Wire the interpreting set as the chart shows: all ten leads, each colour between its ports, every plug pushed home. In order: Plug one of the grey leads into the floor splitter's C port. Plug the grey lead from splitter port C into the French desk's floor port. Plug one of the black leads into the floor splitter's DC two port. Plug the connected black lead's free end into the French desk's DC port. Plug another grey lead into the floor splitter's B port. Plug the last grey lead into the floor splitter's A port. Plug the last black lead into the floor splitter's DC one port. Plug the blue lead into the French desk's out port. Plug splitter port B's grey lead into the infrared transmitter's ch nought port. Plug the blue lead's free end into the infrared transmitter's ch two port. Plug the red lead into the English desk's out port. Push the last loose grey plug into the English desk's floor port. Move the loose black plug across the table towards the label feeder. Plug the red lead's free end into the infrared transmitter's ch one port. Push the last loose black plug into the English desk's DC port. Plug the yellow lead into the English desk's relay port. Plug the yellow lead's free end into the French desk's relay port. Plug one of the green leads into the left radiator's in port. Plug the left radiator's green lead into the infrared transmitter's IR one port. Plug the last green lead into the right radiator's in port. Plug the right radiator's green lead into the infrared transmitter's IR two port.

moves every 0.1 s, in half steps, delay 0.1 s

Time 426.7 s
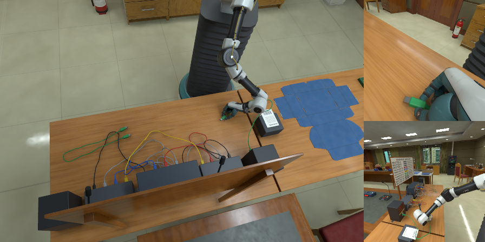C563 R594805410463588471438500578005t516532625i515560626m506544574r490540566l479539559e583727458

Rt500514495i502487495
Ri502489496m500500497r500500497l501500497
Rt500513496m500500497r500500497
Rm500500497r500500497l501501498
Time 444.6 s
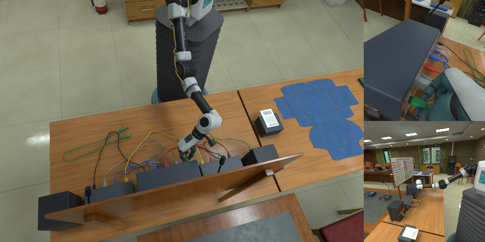C563 R530767329510592463404499474003t514534624i516559625m507545563r490544556l478542550e525727431

R510496485
R511496487
Rt507529487
R510496490
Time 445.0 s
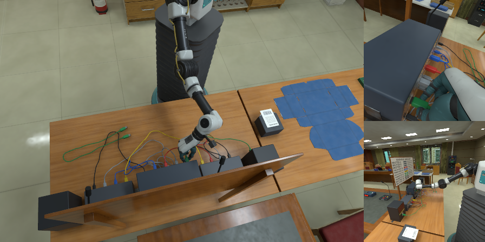C563 R530767329509593463403499474002t512535624i516559625m507545563r490544556l478542550e527725430

hold
Rt506529487i506470485
R510496492
R508498498
hold
R508498493
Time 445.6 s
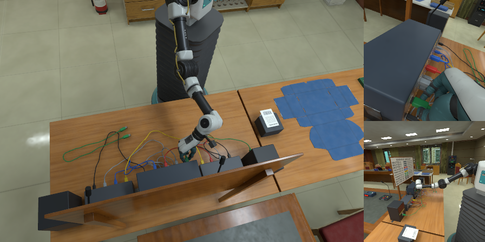C563 R530767329510592463404499474002t512535623i516560625m507545563r490544556l478542550e527726431

R509496488
R512496484
R513498486
R513498486
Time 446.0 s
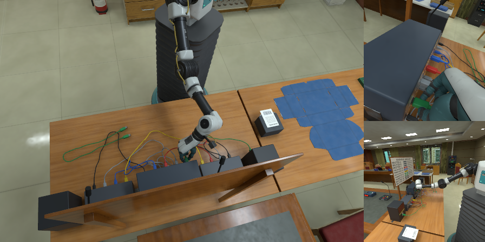C563 R530767327509592463403499474002t511535623i516560625m507545563r490544556l478542550e528724430

hold
hold
hold
R506496499
R502496504
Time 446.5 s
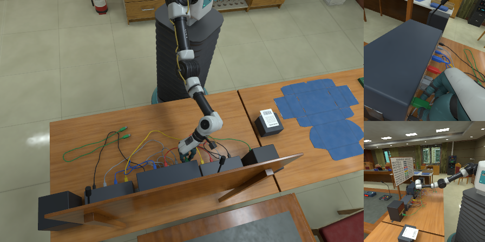C563 R530767327509592463403499474002t510535623i516560625m507545563r490544556l478542550e528724430

R499498507
R499498510
R499496510
hold
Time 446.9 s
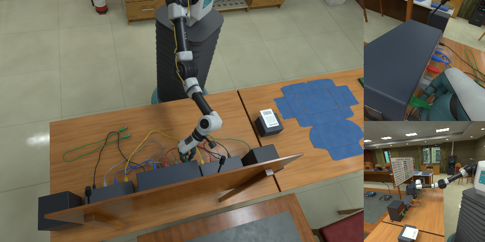C563 R530767328510592462404500473002t513535623i516559625m507545563r490544556l478542550e525726431

R499496507t506526489i505472487
Rt506528488i506471486
Rt506529487i506470485
Rt502516495i502484494
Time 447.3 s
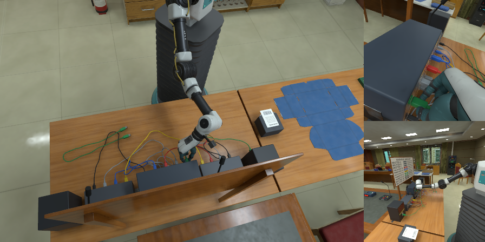C563 R530767328510592462404500473002t514535624i516559625m507545563r490544556l478542550e525727431

Rt499500500i501500500
Rt499498500i500502500
Rt500496500i500504500
Rt500493500i499506500m500500502r500499502l500499502
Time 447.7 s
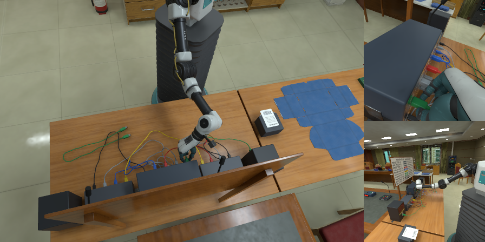C563 R530767328510592463404500473007t513532624i516562625m507545563r490544556l478542550e525727431

Rt501493500i499506500m500501504r500498506
Rt501496500m500499504r500499504l501498505
Ri500501500m500498507r500497504l501498506
Rt501501500r500499504
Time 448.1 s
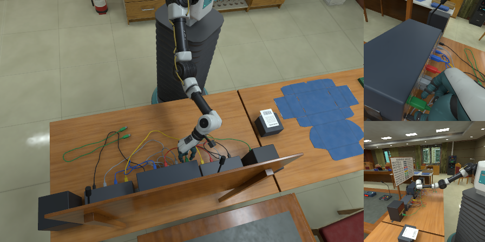C563 R530767328510592463404500473015t514526624i515568626m507545567r490542561l478541554e525727431

Rm499501504r500499504l500500503
Rm499500502r500500502l500500502
Rm500500502r500500502
Rm500500502
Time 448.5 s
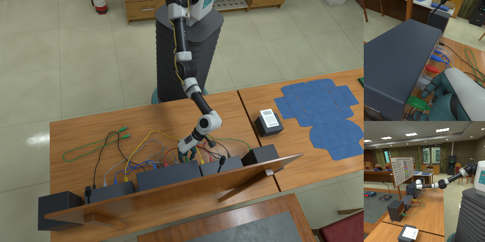C563 R530767328510592463404500473014t515527624i515568626m506543573r490540565l478540559e525727431

R498494505m500500502
R496478514
R493462524
R486446546
R483444569
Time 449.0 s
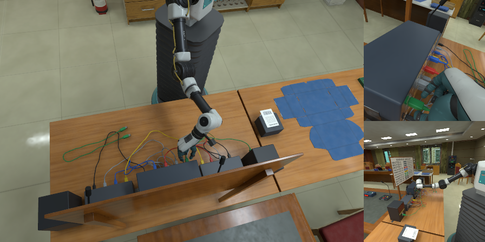C563 R529763331510592463404500473014t515527624i515568626m506543574r490540566l478540559e519730433

R480450588500496500500
R483458598499492498500
R493474600499480498500
R507492592498468496500
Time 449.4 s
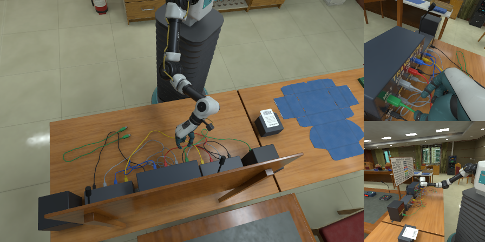C563 R526755347512592462405500470014t515527624i515568626m506543574r490540566l478540559e499735439

R518510579498460496500
R525520566498458496500
R528524555498458496500
R530524550497458495500
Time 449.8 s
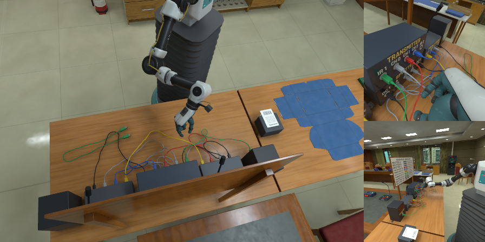C563 R529757361522591464415500447014t515527624i515568626m506543574r490540566l478540559e481733445

R530526550497456495500
R530526550497456495500
R530526550497456495500
R531526549497458495500
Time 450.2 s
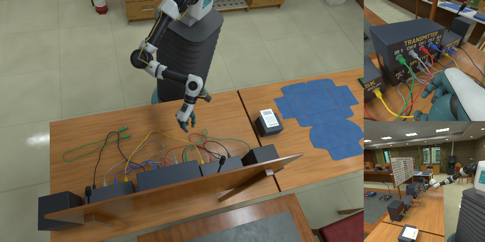C563 R536763371536589471436501424014t515527624i515568626m506543574r490540566l478540559e466725448

R532526546497458495500
R532526546497458495500
R532526546497458495500
R532526546500458496500
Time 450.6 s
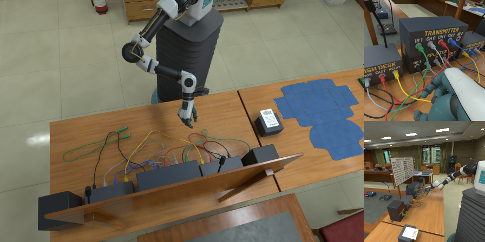C563 R541767379544587479456501410014t515527624i515568626m506543574r490540566l478540559e458717449

R532526546500458496500
R532526546499456494500
R532528546499456494500
R532528546499456494500
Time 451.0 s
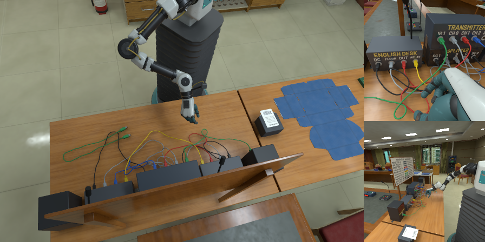C563 R546773388551585492482501402014t515527624i515568626m506543574r490540566l478540559e455713451

R532528546500458496500
R532528546502458495500
R534526545502458495500
R533526544502458495500
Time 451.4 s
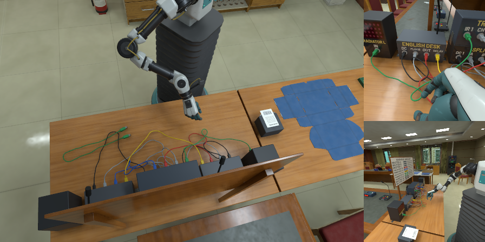C563 R553779399554583509513502401014t515527624i515568626m506543574r490540566l478540559e455720457

R533526544501458493500
R533526544502458495500
R534526545502458495500
R534526545500458496500
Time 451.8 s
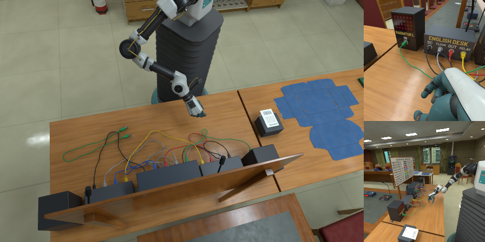C563 R558784407554581522536502407014t515527624i515568626m506543574r490540566l478540559e457727461

R532524542500460496500
R530522538500462496500
R524516532500470496500
R518512524501478497500
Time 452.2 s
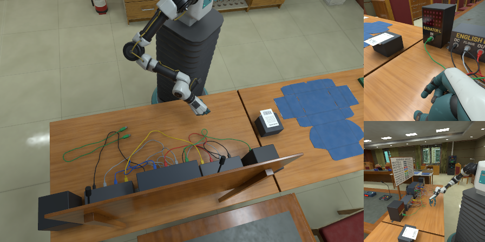C563 R563788415549579536558500419014t515527624i515568626m506543574r490540566l478540559e461732462

R510506515502486499500
hold
hold
hold
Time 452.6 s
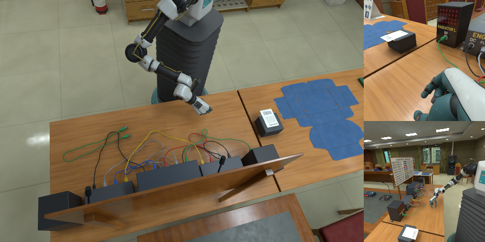C563 R565790417547579540565500424014t515527624i515568626m506543574r490540566l478540559e462732462

hold
hold
R505498502
hold
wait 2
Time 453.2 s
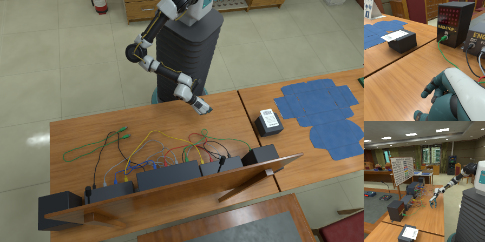C563 R565790417547579540565500424014t515527624i515568626m506543574r490540566l478540559e463733462

hold
B499499500
B498497500
B496494499
B495491499
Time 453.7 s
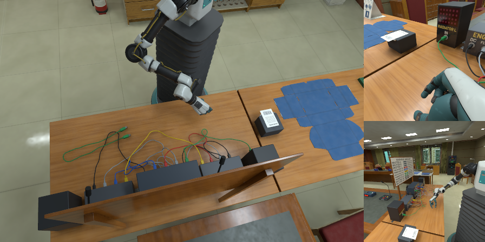C563 R564790417547579540565500424014t515527624i515568626m506543574r490540566l478540559e461733462

B493488499
B491485498
B489482498
B488480498
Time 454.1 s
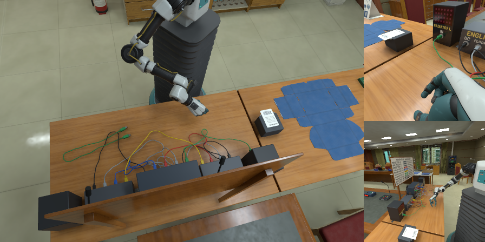C563 R557790414547579540565500424014t515527624i515568626m506543574r490540566l478540559e455733460

B487477498
B485475497
B484473497
B482471497
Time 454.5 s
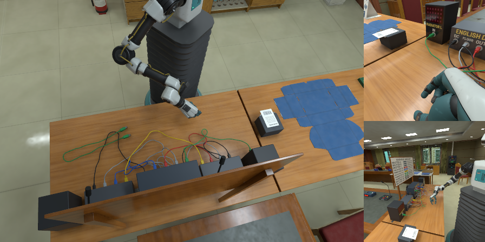C563 R545790410547579540564500423014t515527624i515568626m506543574r490540566l478540559e443733456

B481469497
B480467496
B479465496
B478464496
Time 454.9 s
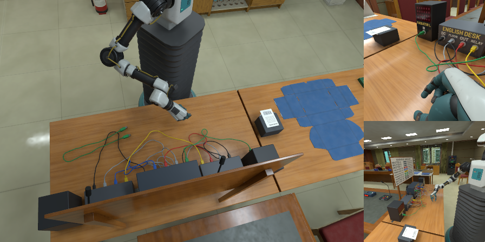C563 R529790405548579539563500422014t515527624i515568626m506543574r490540566l478540559e428733452

B477462496
B477462496
B477461496
B476460495
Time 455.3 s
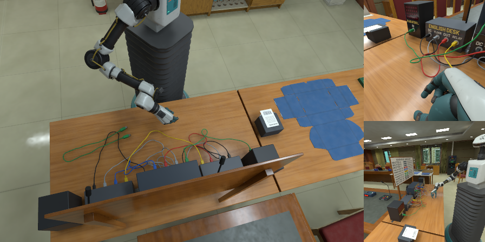C563 R508790398548579539562500422014t515527624i515568626m506543574r490540566l478540559e410733447

B476460495
B475459496
B475458496
B475459496
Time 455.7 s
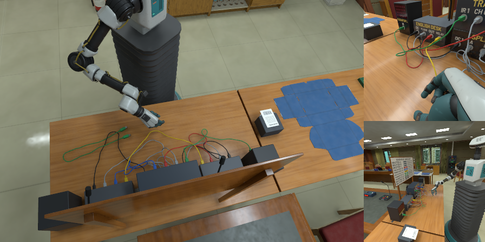C563 R491790392549579538561500421014t515527624i515568626m506543574r490540566l478540559e391733442

B476460495
B476461495
B477461496
B477461496
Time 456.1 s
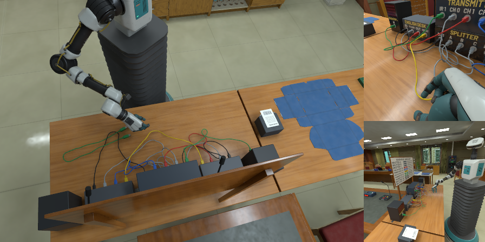C563 R471790387549579537560500420014t515527624i515568626m506543574r490540566l478540559e372733437

B478463496
B478465496
R503498501 B479466496
B480467496
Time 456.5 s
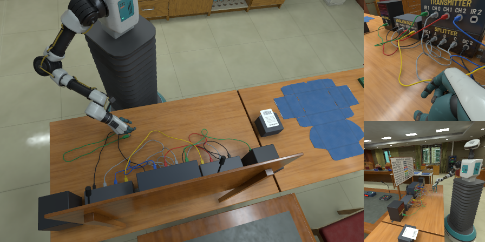C563 R453790381550579537559500420014t515527624i515568626m506543574r490540566l478540559e354733433

B482469497
B483471497
B484474497
B485476497
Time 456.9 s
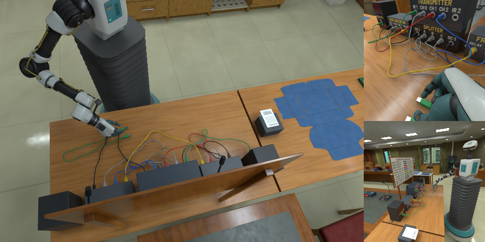C563 R437790377550579536558500419014t515527624i515568626m506543574r490540566l478540559e340733430

B487478498
B489481498
B490484498
B492486499
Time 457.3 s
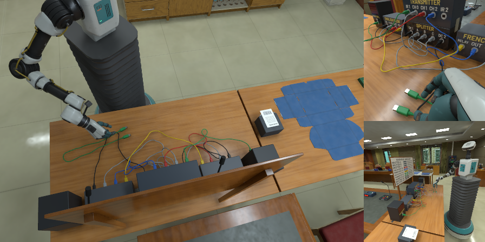C563 R428790374550579536558500419014t515527624i515568626m506543574r490540566l478540559e331733428

B494489499
B495492499
B497495499
hold
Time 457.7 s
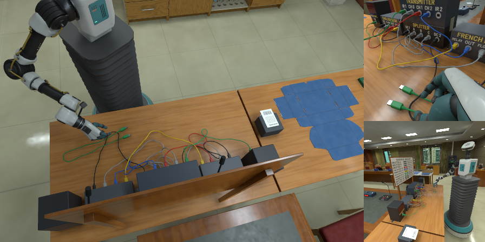C563 R424790373550579536558500418014t515527624i515568626m506543574r490540566l478540559e327733427

hold
hold
R519508510
R538520523500502500500
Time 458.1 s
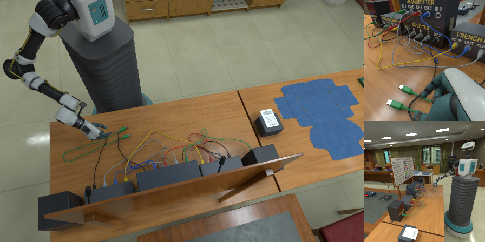C563 R426791374550579536558500418014t515527624i515568626m506543574r490540566l478540559e327734428

R563532536500504500500
R573538542
R566546537498504501500
R546548525
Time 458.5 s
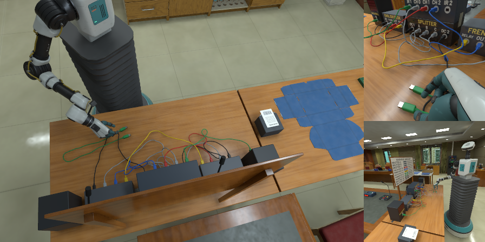C563 R437798380551579535556500417014t515527624i515568626m506543574r490540566l478540559e343750441

R523546513
R509538504
R500522500
hold
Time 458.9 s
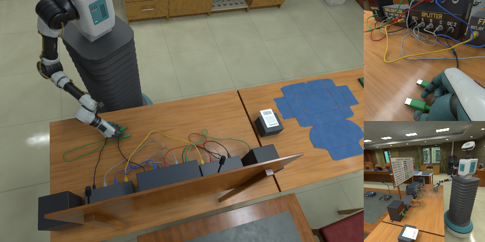C563 R440805382551579534556500417014t515527624i515568626m506543574r490540566l478540559e349753445

R501500502
hold
Rt499499501
Rt499503501i500495500
Rt500504500
